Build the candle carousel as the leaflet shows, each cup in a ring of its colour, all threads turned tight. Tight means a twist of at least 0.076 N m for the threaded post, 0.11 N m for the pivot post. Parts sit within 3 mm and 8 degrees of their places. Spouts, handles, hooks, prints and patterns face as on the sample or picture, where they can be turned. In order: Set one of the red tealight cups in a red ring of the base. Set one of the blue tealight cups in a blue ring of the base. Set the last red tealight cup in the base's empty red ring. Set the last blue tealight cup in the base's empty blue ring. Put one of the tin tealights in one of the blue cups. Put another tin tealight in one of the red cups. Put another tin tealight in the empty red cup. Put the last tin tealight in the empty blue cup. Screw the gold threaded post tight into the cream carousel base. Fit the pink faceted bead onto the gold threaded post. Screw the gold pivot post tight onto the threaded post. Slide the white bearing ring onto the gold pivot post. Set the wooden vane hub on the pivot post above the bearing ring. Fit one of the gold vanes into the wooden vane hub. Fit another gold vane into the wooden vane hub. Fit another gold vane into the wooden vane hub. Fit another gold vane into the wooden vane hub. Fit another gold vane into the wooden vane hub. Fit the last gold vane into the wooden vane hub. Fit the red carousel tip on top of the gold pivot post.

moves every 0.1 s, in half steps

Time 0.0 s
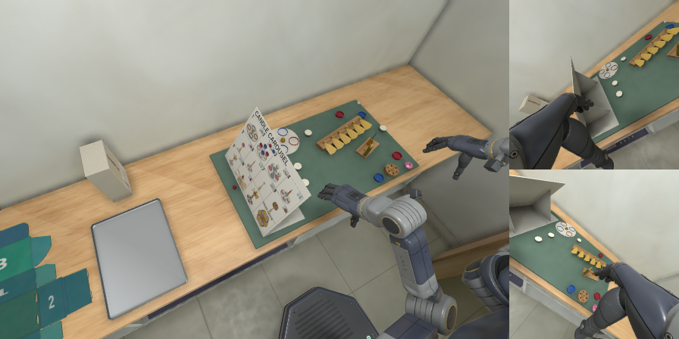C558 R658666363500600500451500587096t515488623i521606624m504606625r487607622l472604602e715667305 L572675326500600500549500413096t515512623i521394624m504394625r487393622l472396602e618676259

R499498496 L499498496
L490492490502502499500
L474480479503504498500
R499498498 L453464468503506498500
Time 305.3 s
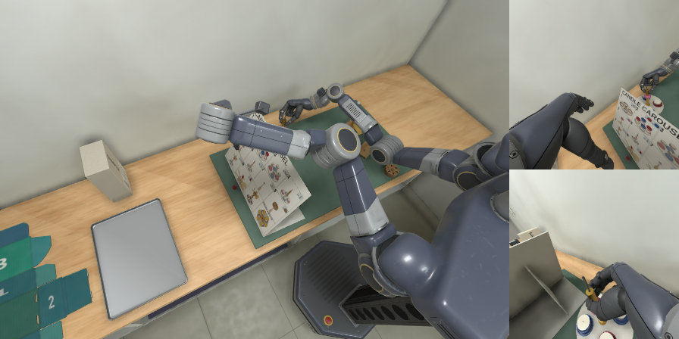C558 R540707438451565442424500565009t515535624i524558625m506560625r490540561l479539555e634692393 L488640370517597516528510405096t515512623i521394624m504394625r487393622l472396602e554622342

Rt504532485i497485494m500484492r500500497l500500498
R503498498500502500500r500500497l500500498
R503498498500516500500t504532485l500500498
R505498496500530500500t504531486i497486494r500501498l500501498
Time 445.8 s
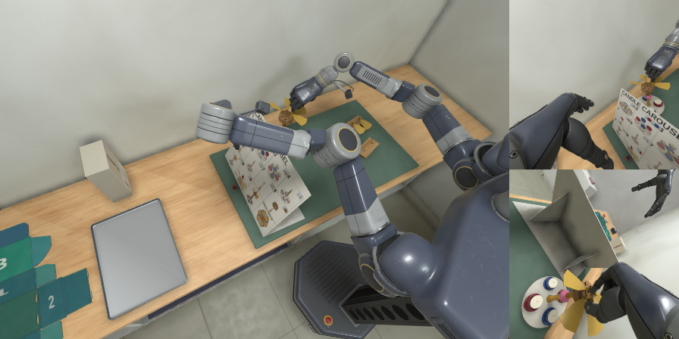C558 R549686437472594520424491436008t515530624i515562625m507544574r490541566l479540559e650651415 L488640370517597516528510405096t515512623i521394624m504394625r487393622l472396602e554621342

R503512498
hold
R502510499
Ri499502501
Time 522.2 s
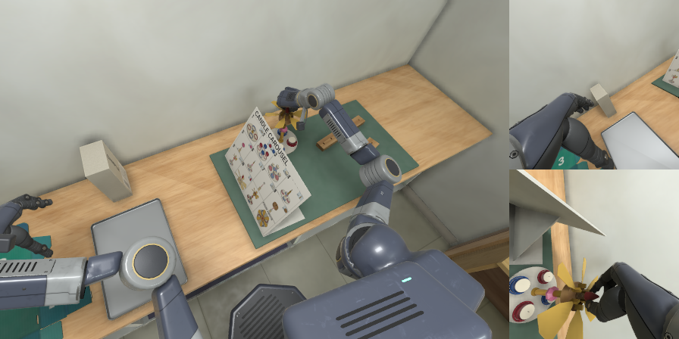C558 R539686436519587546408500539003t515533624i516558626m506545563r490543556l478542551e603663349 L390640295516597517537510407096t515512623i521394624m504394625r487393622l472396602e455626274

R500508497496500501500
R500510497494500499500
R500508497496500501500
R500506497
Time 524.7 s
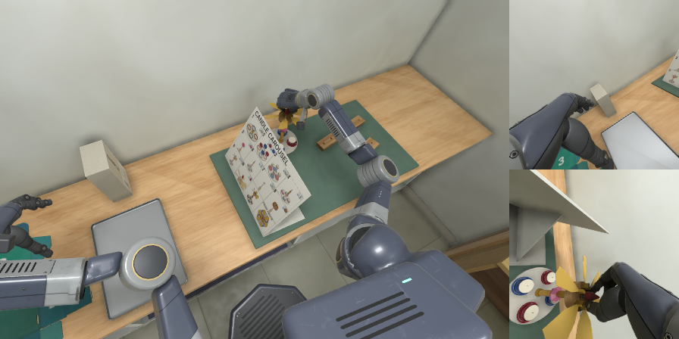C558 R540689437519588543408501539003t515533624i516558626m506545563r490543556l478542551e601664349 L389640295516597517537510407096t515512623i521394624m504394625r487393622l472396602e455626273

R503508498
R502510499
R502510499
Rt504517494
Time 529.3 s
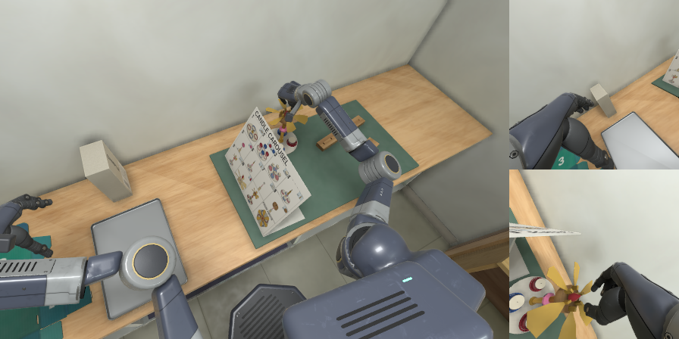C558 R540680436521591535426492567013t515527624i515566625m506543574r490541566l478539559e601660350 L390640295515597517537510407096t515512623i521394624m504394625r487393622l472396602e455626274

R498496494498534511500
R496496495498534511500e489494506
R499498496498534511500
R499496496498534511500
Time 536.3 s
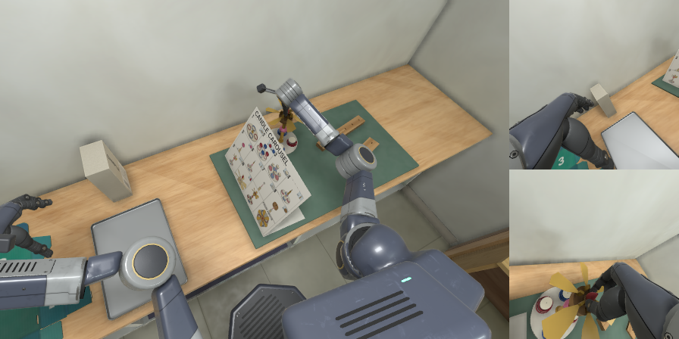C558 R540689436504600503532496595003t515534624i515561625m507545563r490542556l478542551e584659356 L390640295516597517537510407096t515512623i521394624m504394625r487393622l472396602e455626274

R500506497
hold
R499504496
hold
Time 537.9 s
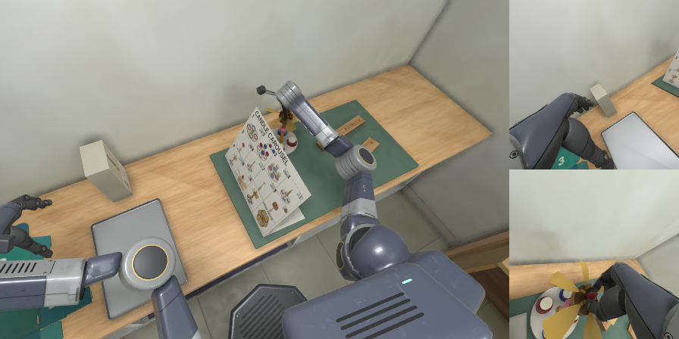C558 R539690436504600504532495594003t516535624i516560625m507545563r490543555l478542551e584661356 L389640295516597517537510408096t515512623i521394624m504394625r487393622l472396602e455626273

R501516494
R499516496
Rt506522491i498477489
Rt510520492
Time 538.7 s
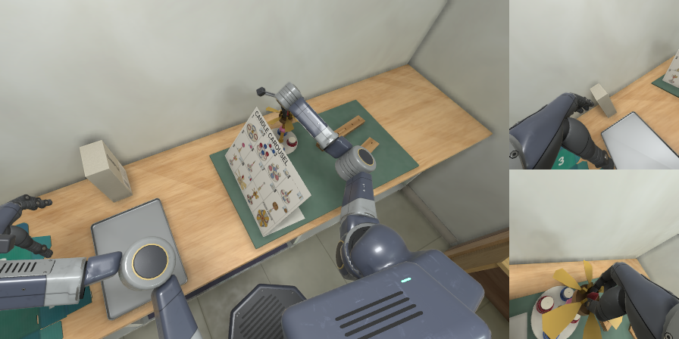C558 R539692436504600504532495594002t518535624i516559624m507545563r490543555l478542551e584662355 L390640295516597517537510407096t515512623i521394624m504394625r487393622l472396602e455626274

Rt502523491
hold
hold
Ri500476489
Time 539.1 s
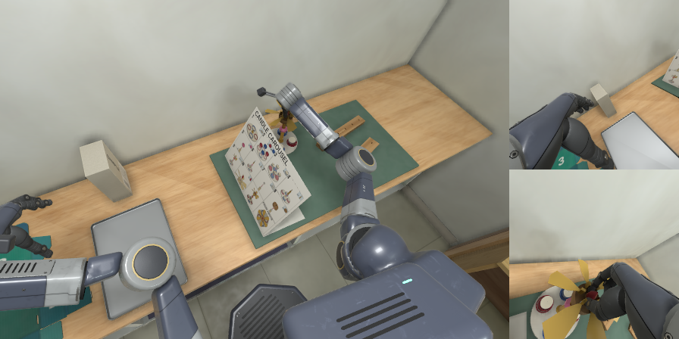C558 R540692436504600504533495594001t518536624i521560625m507545563r490543555l478542551e584662355 L390640295515597517537510407096t515512623i521394624m504394625r487393622l472396602e455626274

hold
Rt502511496i500487495
R502500496t501500500i504498500
R500498497t500499500i504501500
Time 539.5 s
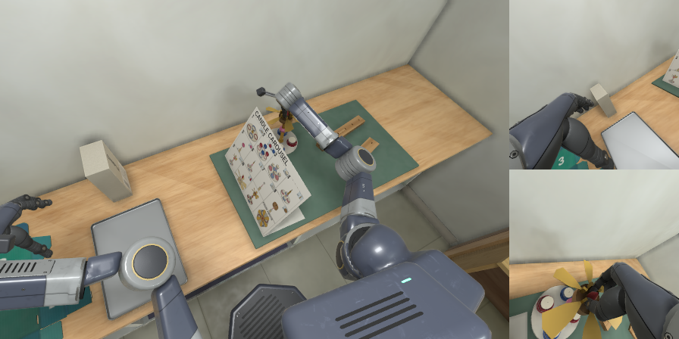C558 R539692436504600504532495594003t518535624i517561625m507545563r490543555l478542551e584661355 L389640295516597517537510408096t515512623i521394624m504394625r487393622l472396602e455626273

Rt500497500i503502500
R499498498498498504500t500497500i503504500
R500496500496496508500t500496500
R501496502496492508500t501496500i502504501
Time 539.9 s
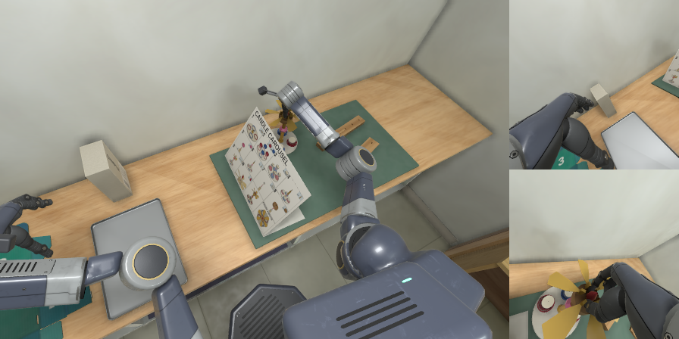C558 R540692437502600502531498595007t517532624i521563625m507545563r490543555l478542551e585662355 L390640295516597517537510407096t515512623i521394624m504394625r487393622l472396602e455626274

R500496500498484504500
R499496496498476501500i501502500
R499496496500470500500
R499496496500468500500
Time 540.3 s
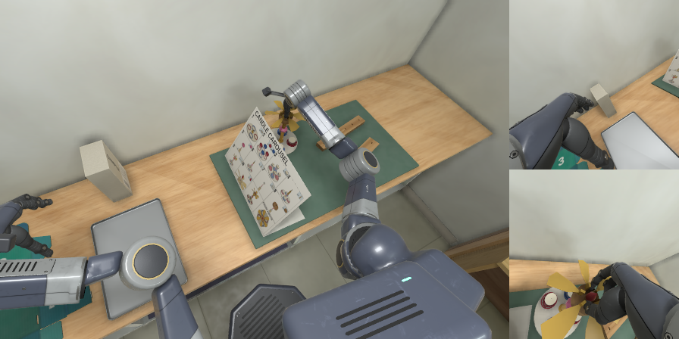C558 R540692437500600500515500599011t517530624i522567625m507545563r490543555l478542551e588663354 L390640295516597517537510407096t515512623i521394624m504394625r487393622l472396602e455626273

R499496496500470500500
R499496496500474500500i500499500
R498496497501480502500t501500500i500498500
R499494498501486502500t502500500
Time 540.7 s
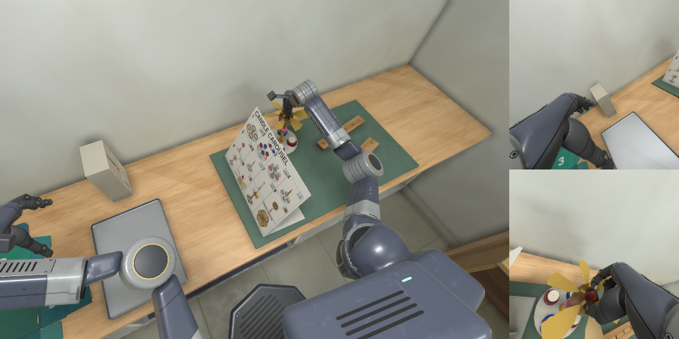C558 R540692437500600500495500600012t517529624i522567626m507545563r490543555l478542551e591664353 L390640295515597517537510407096t515512623i521394624m504394625r487393622l472396602e455626273

R499494496500490500500i500498500
R499492496i500498500
R499490496500502500500
R499486496t501501500i500498499e498486504
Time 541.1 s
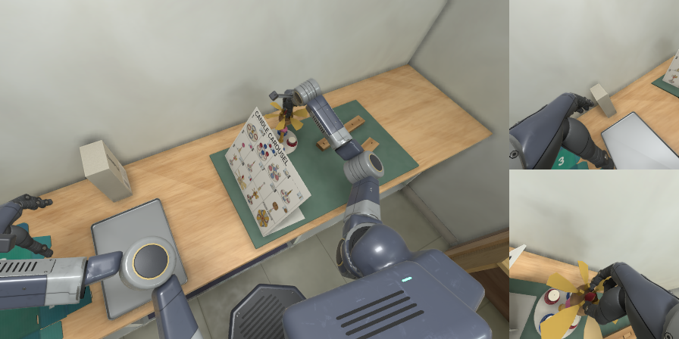C558 R540691437500600500492500600012t518529624i522566626m507545563r490543555l478542551e591664353 L390640295515597517537510407096t515512623i521394624m504394625r487393622l472396602e455626273

R498480497i500498499
R498478497t501502500
R499480496t500501500
R502484496t499498500i498500500m500499503r500499502l500499501
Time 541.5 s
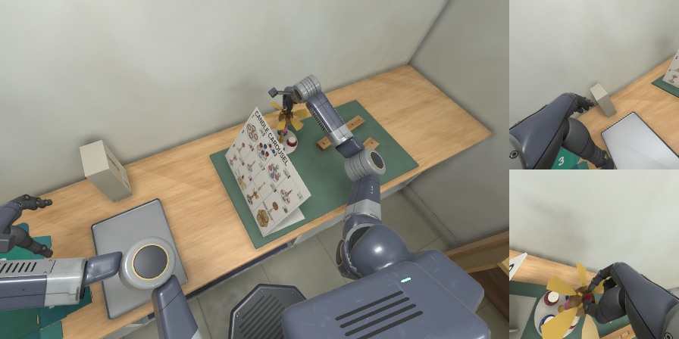C558 R539687437500600500492500600009t519530624i522565625m507545563r490543555l478542551e591661354 L389640295516597517537510408096t515512623i521394624m504394625r487393622l472396602e455626273

Rt498497500i497501500m500499506r500498506l501497503
Rt497497501i495502501r500499504l501498505
R502498499m500500506r500497504
Rt498499500i497501500m499500506r500499505l500500502
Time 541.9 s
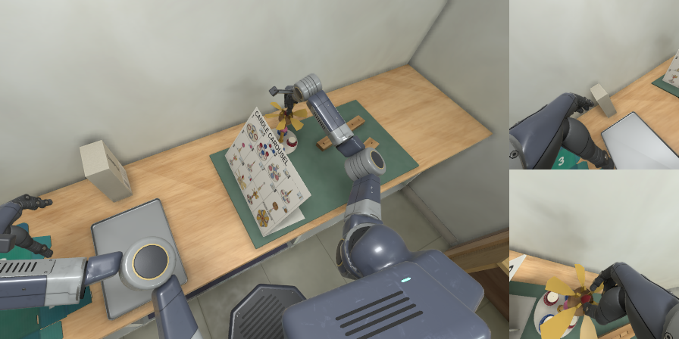C558 R540686437500600500492500600013t516527625i517567626m507544569r490541560l479539555e591661354 L390640295515597517537510407096t515512623i521394624m504394625r487393622l472396602e455626273

Ri498500500l500500502
hold
R499498496500498500500t500507500i500492500m500500501r500500502l500500504
R499500496500494500500t500503500i500497499
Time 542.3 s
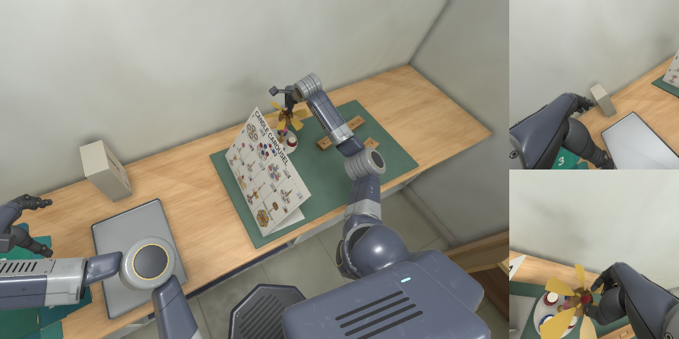C558 R540686437500600500491500600011t515528624i516566626m506543574r490540565l478539558e591661354 L390640295516597517537510407096t515512623i521394624m504394625r487393622l472396602e455626273

R502500496502494499500t501512497i501488496m500500499r500500499l501500500
R502500496t500504500i500495500m500500501r500500501l501500500
R500500497t499502501i499499501
Ri499501502m500500501r500500501l500500501
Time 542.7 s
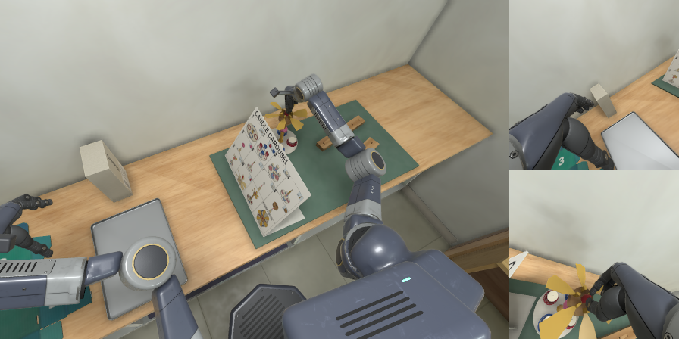C558 R540686437500600500489500599001t516535624i516558625m506543574r490540566l479539559e591661354 L390640295516597517537510407096t515512623i521394624m504394625r487393622l472396602e455626273

R499502496t500499500i500499500
R499502496t501511496i502487496m500500498r500501498l500500499
R500504497t500501500i500499500m500500499r500501500l500500501
R500506497t500508498i501493498m500500499r500500499l500500499
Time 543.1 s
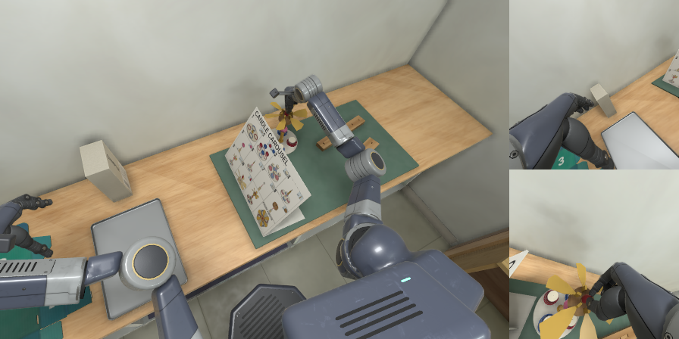C558 R540687437500600501489500599000t515537623i516555625m506543573r490540565l479539559e591662353 L390640295516597517537510407096t515512623i521394624m504394625r487393622l472396602e455626273

R499510496t501513496i502488495m500500497r500500497l500500497
R499512496t502516495i503485494l501500497
R501516494498500501500t502512496i502488495m500500497l501501497
R501522494t502510497i502490496m500500497r500500497l501501498
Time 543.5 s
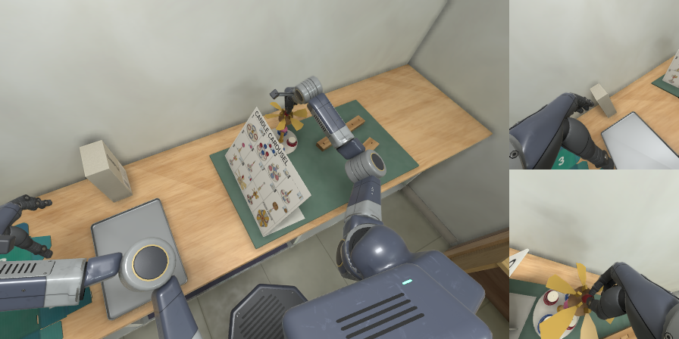C558 R540688437500600501489499599000t515538624i517555625m506544570r491540562l479539556e592663353 L390640295515597517537510408096t515512623i521394624m504394625r487393622l472396602e455626273

R499524496t502508498i501491497m500500497l500500498
Rt502507498i502492497m500500497r499500497l500500498
R499522496i501492497m500500497r499500497l500500498
Rt502506498m500500497l500501498
Rt502507498i501491497m500500497r500501498l500501498
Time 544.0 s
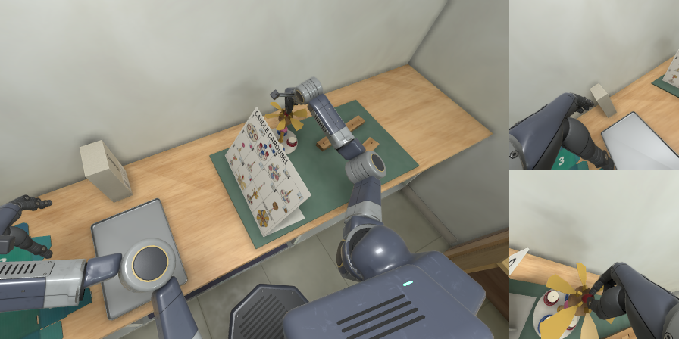C558 R540688437499600502489498599000t515538624i516556625m506544566r490540558l479540553e592663353 L390640295516597517537510408096t515512623i521394624m504394625r487393622l472396602e454626273

Rt502509497i502490497m500500497
Rt503511496i502488496m500501498r500501499l500501499
R499518496t501506498i501494498m500501500
R499510498497498500500t500499500i499500500m500500502r500499501l500500501
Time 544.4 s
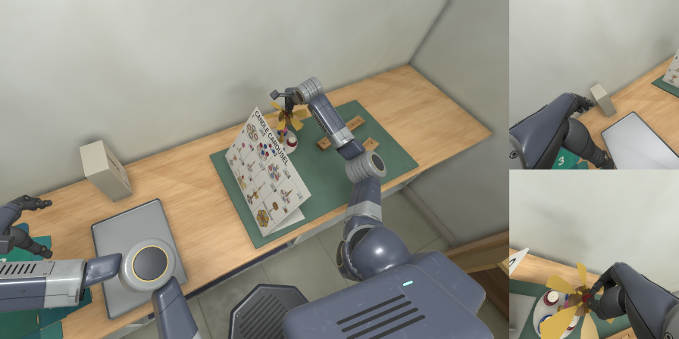C558 R540688437499600502489498599000t515538623i516556625m506545563r490541557l478541552e592663353 L390640295516597517537510408096t515512623i521394624m504394625r487393622l472396602e454626273

R499506498497496500500t500498500i500502500r500499501l500499501
R500502497497496500500t500497500i499503500m500499501
R499500496499496498500t501497500i500503500
R499500496t501495500i500505500m500500502r500500502l501500501
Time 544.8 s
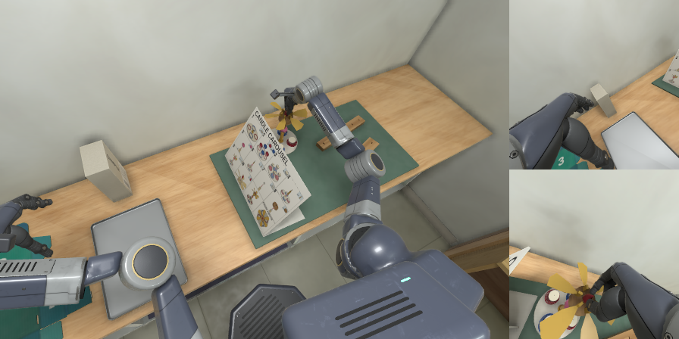C558 R540688437500600500486500599002t514534623i516559625m506544565r490540558l478541553e592663353 L389640295516597517537510407096t515512623i521394624m504394625r487393622l472396602e454626273

R499504496t501494501i499505500m500498504r500500504
R502508496m500498504r500499504l501498503
R502508496501502502500m500498504r500500502l501498503
R500504497500506500500i500502500m500500502r500500502l501498503
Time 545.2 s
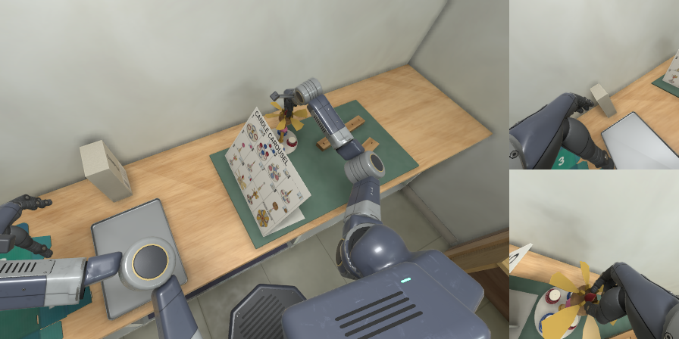C558 R540690437500600500486500599009t515529624i515564625m506542570r490540562l479539555e592664353 L390640295516597517537510408096t515512623i521394624m504394625r487393622l472396602e455626273

R502500499500510500500m500500502r500500502l500500502
R500496497500508500500i500501501m500501502r500500502l500500502
R500496497500506500500r500500502
Rm500501502l500500502
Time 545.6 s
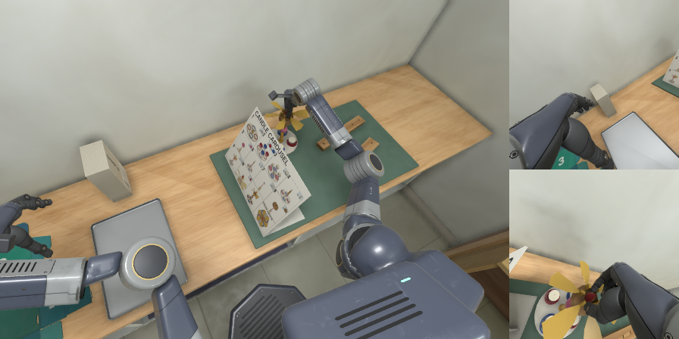C558 R540690437500600500492500600011t515528625i515565626m507542572r490540564l479538558e591664353 L390640295516597517537510407096t515512623i521394624m504394625r487393622l472396602e455626273

Rr500500502
R500496497
R500492497m500501501r500501501
R499486496t500501500
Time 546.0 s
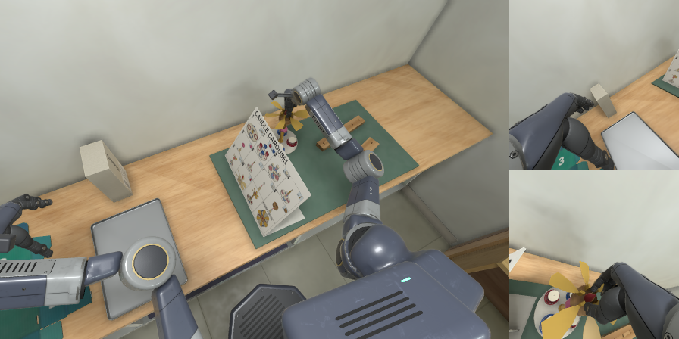C558 R540690437500600500493500600011t515528625i515565626m507543574r490540566l479538559e591663353 L390640295516597517537510407096t515512623i521394624m504394625r487393622l472396602e455626273

R499478496
R499468496e496476505
R500464497
R502468496
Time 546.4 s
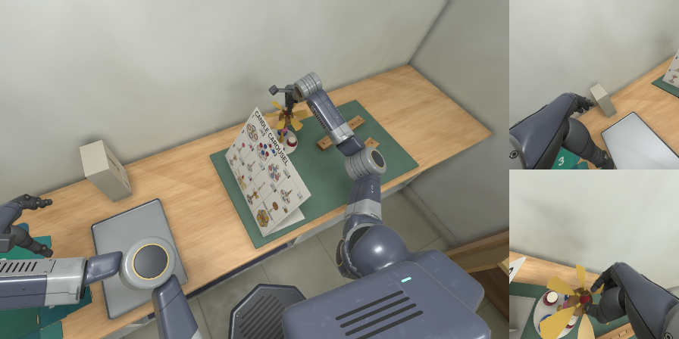C558 R540684437500600500493500600010t515529625i515565626m507544574r490540566l479539559e591659354 L390640295515597517537510407096t515512623i521394624m504394625r487393622l472396602e455626273

R500476497
R500488497
hold
hold
hold
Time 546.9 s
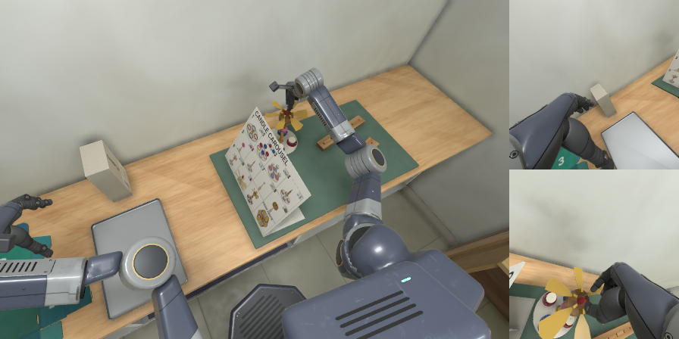C558 R540681437500600500493500600010t515529625i515565626m507544574r490540566l479539559e590658354 L390640295516597517537510407096t515512623i521394624m504394625r487393622l472396602e455626273

R501482494t500497500i500503500
R504464492t500488500i500511500
R509448488t500480500i500519500
R515442484t500475500i500524500
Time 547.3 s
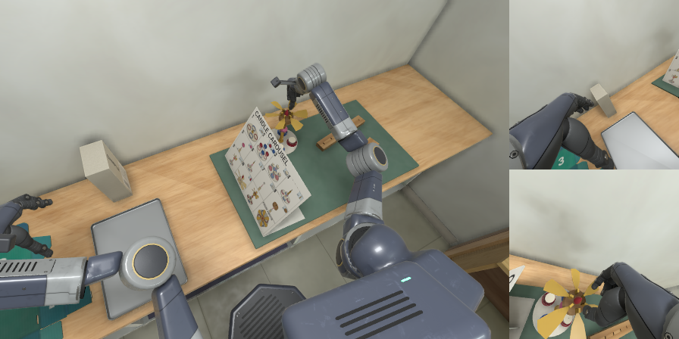C558 R541675436500600500493500600026t515519625i515576626m507544574r490540566l479539559e591655355 L390640295516597517537510407096t515512623i521394624m504394625r487393622l472396602e455626273

R524444475t500481499i500519499
R532452466
R537464460500502500500e538488487
R539476458t500498500
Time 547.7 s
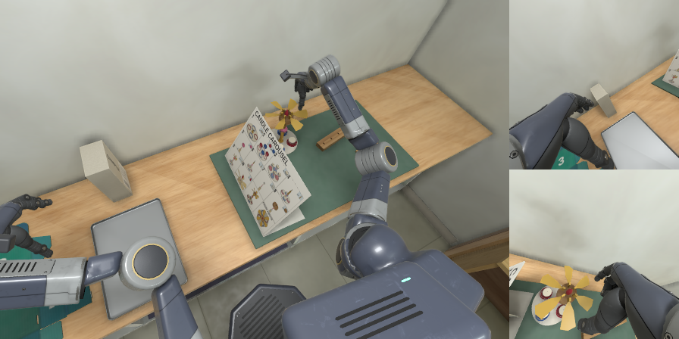C558 R546665430500600500493500600053t515500624i515594625m507544574r490540566l479539559e597651353 L390640295516597517537510407096t515512623i521394624m504394625r487393622l472396602e455626273

R535486464
R524490472
R511494484
hold
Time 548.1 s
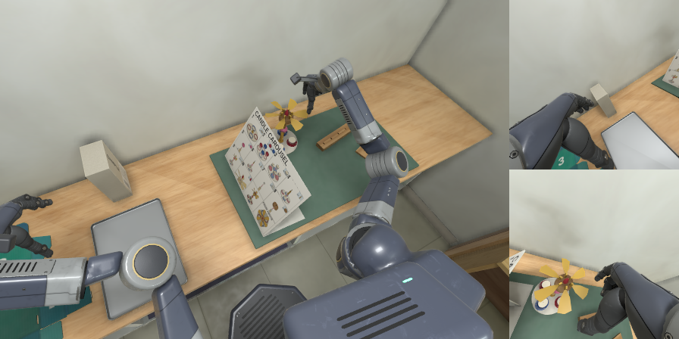C558 R553662424500600500493500600055t515499624i515595625m507544574r490540566l479539559e603652350 L390640295515597517537510407096t515512623i521394624m504394625r487393622l472396602e455626274

hold
hold
hold
hold
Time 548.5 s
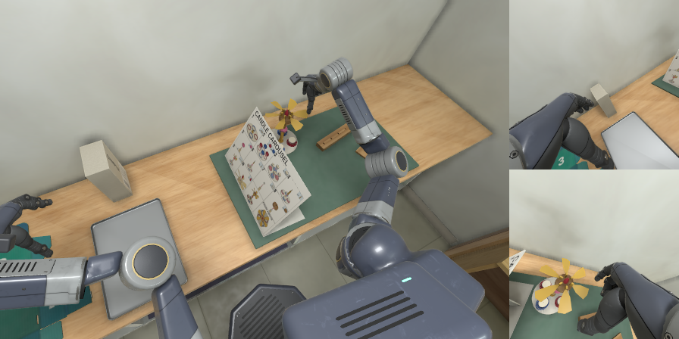C558 R553662424500600500493500600055t515499624i515595625m507544574r490540566l479539559e603652350 L390640295516597517537510407096t515512623i521394624m504394625r487393622l472396602e455626274

hold
hold
hold
hold
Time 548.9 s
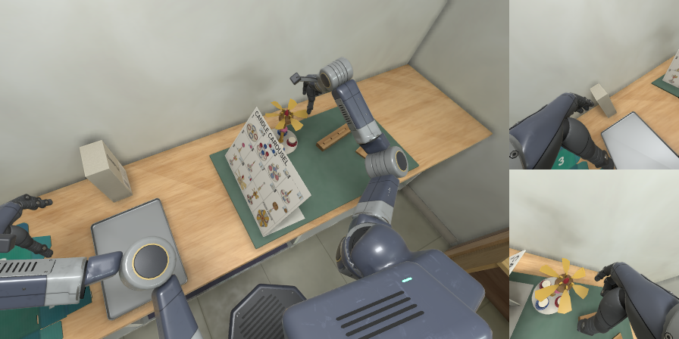C558 R553662424500600500493500600055t515499624i515595625m507544574r490540566l479539559e602652350 L390640295516597517537510407096t515512623i521394624m504394625r487393622l472396602e455626274

hold
hold
hold
hold
